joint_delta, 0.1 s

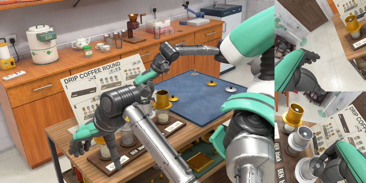R joints 102 30 -77 105 71 -74 42, 517 28 165, 0 0 -100, 83 55 0, 0, tips 16 36 124, 16 59 126, 7 44 67, -10 41 60, -21 40 54. L joints 114 114 -69 124 98 -85 11, 350 447 243, 0 0 -100, -100 1 0, 96, tips 15 12 123, 21 -106 124, 4 -106 125, -13 -107 122, -28 -104 102. Torso joints 199. Base. Camera -84 818 685, 56 -70 -43, -80 -60 -7

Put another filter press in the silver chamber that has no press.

R498502499504497501502499t500501500i500499500m500500501r500500500l500500500 B500500500
